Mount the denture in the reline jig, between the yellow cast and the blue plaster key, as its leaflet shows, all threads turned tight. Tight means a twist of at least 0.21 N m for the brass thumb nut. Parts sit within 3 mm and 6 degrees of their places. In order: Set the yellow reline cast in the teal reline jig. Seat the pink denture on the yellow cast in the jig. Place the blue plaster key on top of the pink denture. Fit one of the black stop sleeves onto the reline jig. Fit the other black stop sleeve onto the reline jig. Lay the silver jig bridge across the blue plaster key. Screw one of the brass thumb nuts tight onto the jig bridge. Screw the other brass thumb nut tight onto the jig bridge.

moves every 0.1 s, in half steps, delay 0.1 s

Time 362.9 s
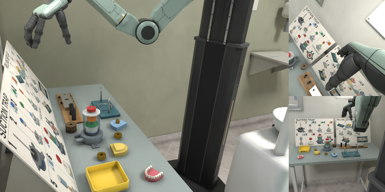C522 R416546479500600500434500425115t519487648i527625649m505626650r484626645e503536518

hold
B495500500
B484500500
B470500500
B459500500
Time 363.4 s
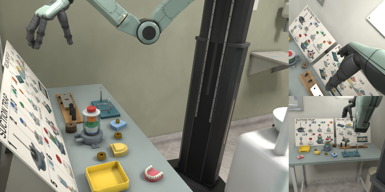C522 R418547482500600501434501425115t519487648i527625649m505626650r484626645e505536520

B456500500
B456499511
B466500505
B484500497
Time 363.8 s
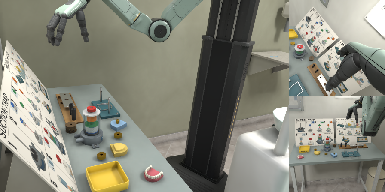C522 R432546496500600500434500425115t519487648i527625649m505626650r484626645e517536533

hold
hold
hold
hold
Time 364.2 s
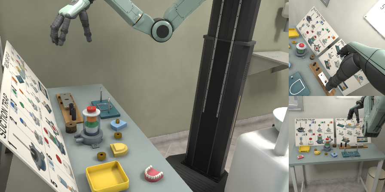C522 R432547497500600500434500425115t519487648i527625649m505626650r484626645e520536537

hold
hold
hold
hold
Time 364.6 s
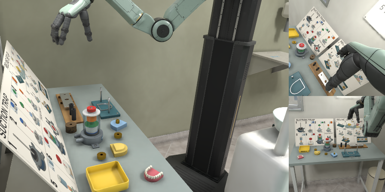C522 R433546498500600500434500425115t519487648i527625649m505626650r484626645e519536537

hold
hold
hold
Ri501500500m501500500r500485501
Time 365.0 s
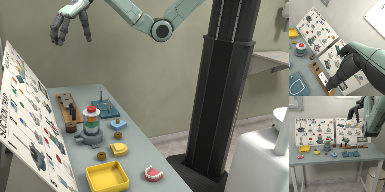C522 R432546498500600500434500425115t519487648i527625649m505626650r484626645e519536537

Ri503500500m502500500r500454492
Rm502500500r502428461
Rm502500500r503440441
Rr503470448
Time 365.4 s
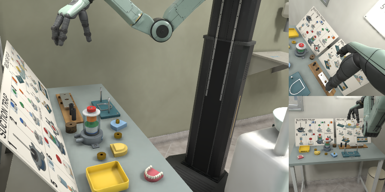C522 R432546498500600500434500425115t519487648i530625649m507626650r484563624e519536537

Ri501500500
Rr500499492
Rt500501500i500497501m500499500r500500494
R505504492500502500500t500504501i500493501m500496500
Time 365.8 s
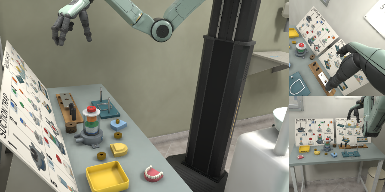C522 R432546498500600500434500425115t519487647i531625649m508626650r487548584e520536537

R515512481t500507501i500490501m500492500r500501497
R526520467500504500500t500509501i500490500m500490500
R534528453500508500500t500511500i500490499m500489500
R543536440500510500500t500511500i500490500m500489500
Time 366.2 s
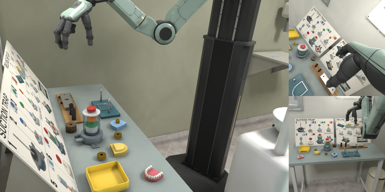C522 R436550493500600500431500427100t520496649i531613650m508617650r487548580e523538535

R550542432500512500500t500511500i500490500m500489500
R554546426500514500500t500511500i500495500m500489500
R556548422500514500500t500505500i500496500m500495500
R556548422500512500500t500504500i500498500m500496500
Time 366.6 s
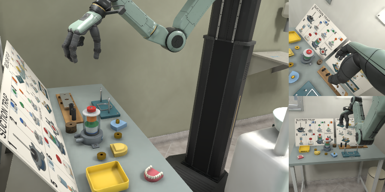C522 R446558479500600500426500433077t520508649i531603650m508604650r486548580e534545529

R556548422499512502500i500498500
R556548422499512502500t500499500i501500500m501500500
R556548422500512500500t499500500i501500500m501500500
R556546422500514500500t500506500i500497500m500497500r500500499
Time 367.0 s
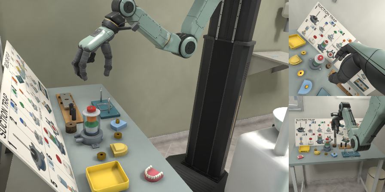C522 R460570460500600500419500442071t520511649i531601650m508601650r486548580e546550524

R556548422500514500500t500502500i499499500m500499500r500499500
R556548422500512500500r500499500
R555548424498512499500i500501500m500501500r500500501
R555548424497512501500
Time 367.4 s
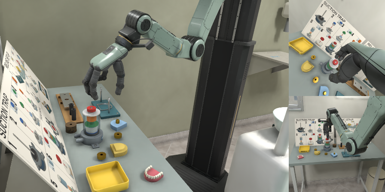C522 R473580443500600501413500451067t520513649i530600650m508600650r487548580e554551519

R555550424499512502500
R548564436500512500500
R534578453500512500500
R519582474500510500500
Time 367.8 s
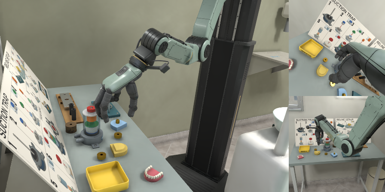C522 R484594428500600501409500459068t520512649i531600650m508600650r486548580e559551513

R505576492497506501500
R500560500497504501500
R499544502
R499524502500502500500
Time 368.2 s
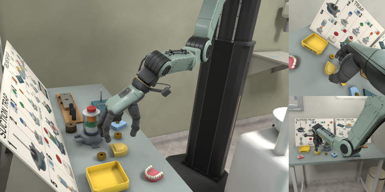C522 R486609425500600500407500464068t520512649i531600650m508600650r486548580e560551512

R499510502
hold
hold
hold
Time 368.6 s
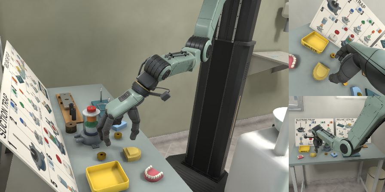C522 R485611425500600500407500464068t520512649i531600650m508600650r486548580e560550511

hold
R512494496t500502500i500498500m500497500
R526488488t500503500i500499500m500498500r500500499
R542488482500502500500t500509500i500496500m500496500r500500497
R552496478t500501500i500499500m500499500r500500499
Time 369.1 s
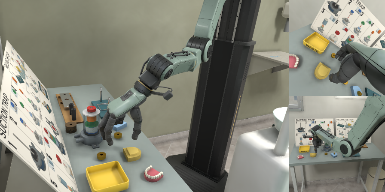C522 R488610424500600500407500464066t520514649i531599650m508598650r486548580e561551511

R542514482t500505500i500496500m500496500r500500499
R525534490500502500500t500497500i500500499m500501500r500500502
R510538495i500501500m500501500r500500501
R501532498i500501500
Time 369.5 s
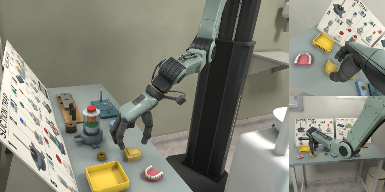C522 R497613421500600500406500466058t520518649i531596650m508596650r487548579e565551511

R500528500
R500526500
R500516500
hold
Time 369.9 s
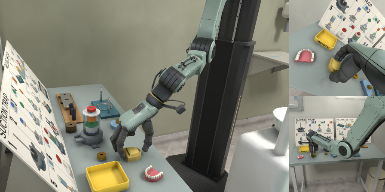C522 R497619420500600500406500466062t520515649i531597650m508597650r486548580e565551510

hold
hold
Rt500504500i500497500m500496500
Rt500505500i500495500m500495500
Rt500505500i500495500m500495500
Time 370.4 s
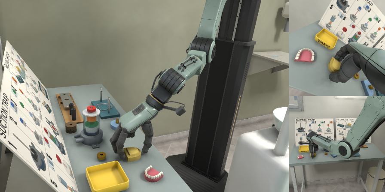C522 R497620420500600500406500466062t520516649i531596650m508597650r486548580e565551510

Rt500504500i500495500m500495500
Rt500504500i500495500m500495500
Rt500504500i500495500m500495500
Rt500502500i500499500m500499500
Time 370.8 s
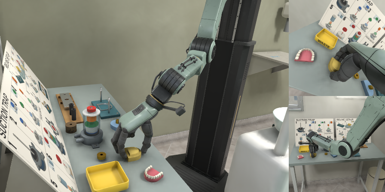C522 R497620420500600500406500466051t520521649i531590650m508591650r486548580e565551510

Rt500507499i500498500m500498499r500500498
Rt501512498i499496499m500496498r500500496
Rt501513498i499495499m500495498
R500490500t501514498i499493499m500492499r500500496
R500474500r500500497
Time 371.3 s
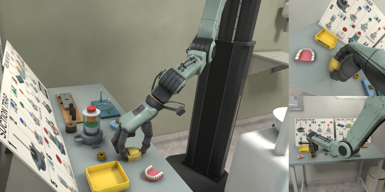C522 R497620420500600500406500466048t520522649i530590650m508590650r487548576e565551510

R495460511500498500500r500500497
R487454532m499493498r500501497
R477454559500498500500
R467462581r500501497
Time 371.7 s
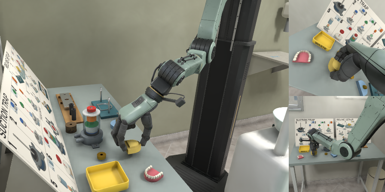C522 R496613423500600500406500465048t520522649i530589650m508589650r487549572e565552513

R462470594500498500500
R460472597500496500500r500501497
R458472599
R458474599503498499500
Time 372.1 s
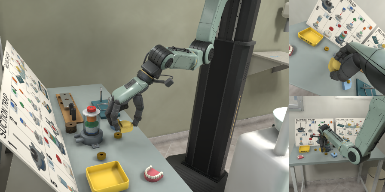C522 R488605443500600499407500463048t520522649i530589650m508589650r486550569e567557526

R458474599r500502499
R458474599500498500500
R458472599500498500500
R460472597502498501500
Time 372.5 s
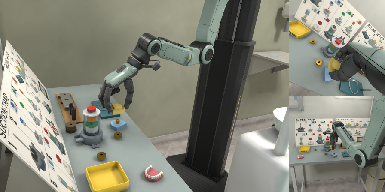C522 R479599465500600499408500462048t520522649i530589650m508589650r486552567e569559535

R460474597502498501500
R460474600502498501500
R458480599502498501500
R461492596501498498500
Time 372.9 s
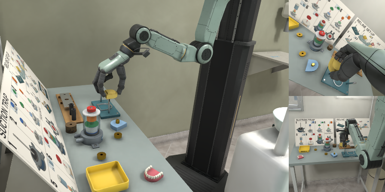C522 R469593487500600499408499460048t520522649i530589650m508589650r486552567e570559541

R468520577501498498500
R481560545502498501500
R494580517
R501574503
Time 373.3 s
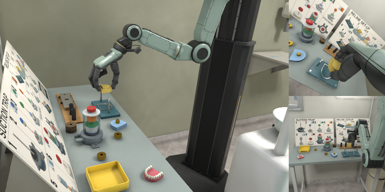C522 R463596503500600499409500458048t520522649i530589650m508589650r486552567e569559544

R501558498
R501546498
R501530498
R501514498
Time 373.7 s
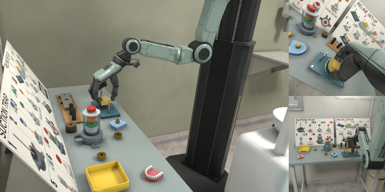C522 R462612504500600500409500458048t520522649i530589650m508589650r486552567e570560544

hold
hold
Rt500513498
R500502500
R498504499
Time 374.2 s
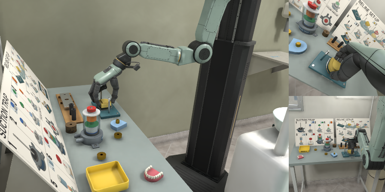C522 R462614504500600500409500458048t520522649i530589650m508589650r486552567e570560544

R498506499
R500506500
R502508501
R500508500
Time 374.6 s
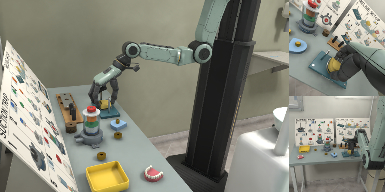C522 R462615503500600500409500458048t519522649i530589650m508589650r486552567e570560544

R500506500
R500506500
hold
hold
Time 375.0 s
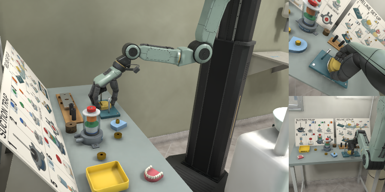C522 R462616504500600500409500458048t519522649i530589650m508589650r486552567e570560544

R500502500500498500500t500510499i500495500m500495499
Rt500503500i500498500m500498500
Rt500499500i500501500m500501500
R500498500
R500484500t500499500i500501500m500501500
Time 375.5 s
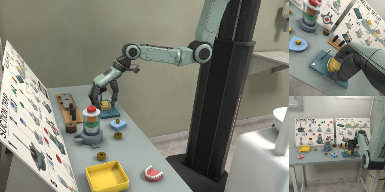C522 R462617504500600500410500457050t520521649i530590650m508590650r486552567e570560544

R500466500i500501500m500501500
R502446497500496500500t500497500i500503500m500503500
R506436487500492500500t500495500i500507500m500507500r500498505
R518446457501490498500t500492500i500509500m500509500r500499506
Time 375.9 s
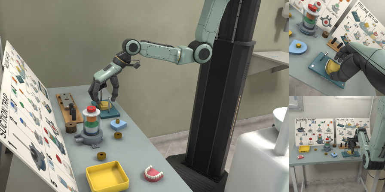C522 R462610503499600500410499456053t520519649i530591650m508591650r486552567e570560544

R532464428501490498500t500494500r500499506
R541486410500490500500r500499506
R545504403498490499500t500499500r500498505
R546512401498490499500r500498505
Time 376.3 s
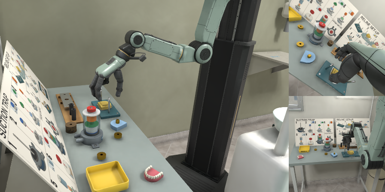C522 R468601489500600501414500450069t519512649i530600650m508600650r487550575e570559542

R545512403498490499500
R545512403498490499500
R543510402498490499500
R544510400500488500500
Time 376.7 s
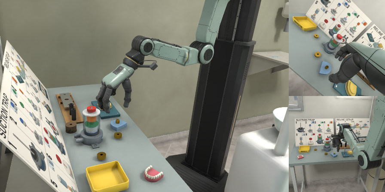C522 R479604468500600500418500443069t519512649i530600650m508600650r487548579e570559538

R546512401499488502500
R545510403497490501500
R545510403498490499500
R545510403498490499500
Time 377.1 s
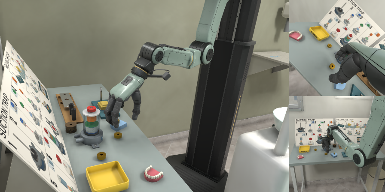C522 R489607446500600501422500437069t519512649i530600650m508600650r487548579e568558531

R545512403498490499500
R545512403498490499500
R545510403498490499500
R544508405497490501500
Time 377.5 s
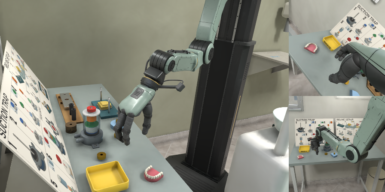C522 R499609424500600501428501431069t519512649i530600650m508600650r487548579e566555520

R543508406497490501500
R538508418500492500500
R531508429500494500500
R523506448497494501500
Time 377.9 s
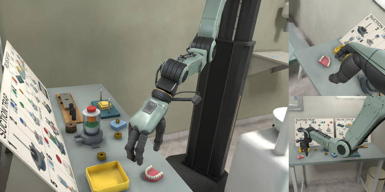C522 R509611404500600501433501426069t519512649i530600650m508600650r487548579e564549506

R515502465
R508500484
hold
R500500500
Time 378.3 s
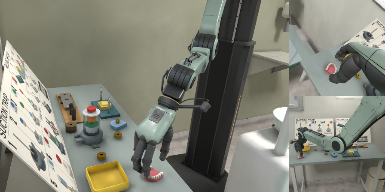C522 R512612396500600500435500424069t519512649i530600650m508600650r487548579e564546500

hold
R500502500t500501500i500499500m500498500
R499512502t500504500i500496500m500495500
R499522502m500495500
R500526500t500504500i500495500m500495500
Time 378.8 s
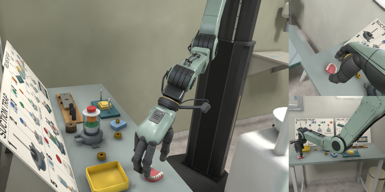C522 R512613396500600500434500424067t519513649i530599650m508598650r487548579e564546500

R500526500t500504500i500496500
R500524500500500500500t500501500i500499500
R499522502t500505499i500497499m500496499r500500499
Rt500501500i500499500m501500500r500500501
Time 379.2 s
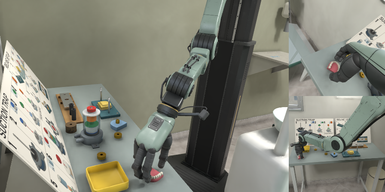C522 R512618396500600500434500424058t520517649i530594650m508594650r487548579e563545499

R500504500t500503500i500498500m500499500r500500499
Rt500499500i500501500m500502500r500500501
hold
Rt500501500i500498500m500498500
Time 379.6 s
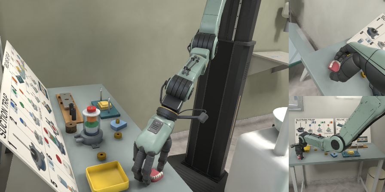C522 R512621396500600500434500424054t520519649i530593650m508593650r487548579e563545498

Rt500505500i500495500m500495500
hold
Rt500505500i500495500m500495500
Rt500504500i500495500m500495500
Rt500504500m500495500
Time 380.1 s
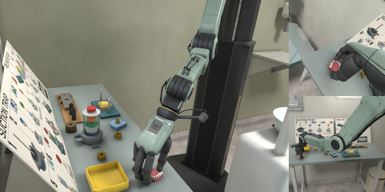C522 R512621396500600500434500424045t520524649i530588650m508588650r487548580e563545498

Rt500499500i500495500m500495500
Rt500502500i500499500m500499500
Rt500506499i500499500m500499499r500500498
Rt501512498i500498499m500498499r500500496
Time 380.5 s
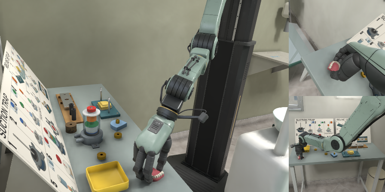C522 R512621396500600500434500424041t520523649i530584650m508584650r487548580e563545498

R500498500i500497499m500496499
R500484500500498500500t500511498i500494499m500494499r500500496
R498470503500492500500i499494499m500494498r500500497
R491466518500478500500m500494498r500500497
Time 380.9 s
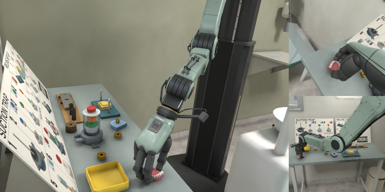C522 R512620396500600500435500424039t520527648i531585650m508585650r487548576e563545499

R484470533500466500500r500501497
R478484545501460498500
R475498551501458498500t501510498r500501497
R473508554500456500500
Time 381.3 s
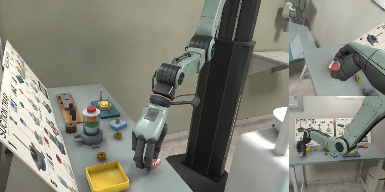C522 R509613402500600500454500411038t520527648i530584650m508584650r487549572e561548506

R474510557500456500500t500506499i500497500m500497500r500501497
R474510557501456498500t499494502i501503501m500502502r500499503
R477510547501462498500t499496502m500499502r500499510
R487506525500480500500t499499502m500497501
